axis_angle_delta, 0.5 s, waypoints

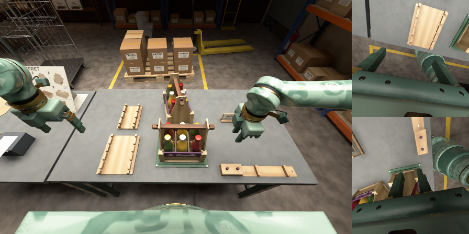R 371 -236 247, 0 1 -100, -100 1 0, 30. L 357 381 310, 0 0 -100, 0 -100 0, 110. Base. Head 0 52. Camera 106 0 692, 62 0 -78, 0 -100 0

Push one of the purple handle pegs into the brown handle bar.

right position: -5.4 -0.6 -6.2; rotation: -0.81 0.58 -0.08 0.6
left position: 0.1 0.0 0.0; rotation: -0.09 -0.99 0.08 0.6
base: 0.0 0.0 0.0
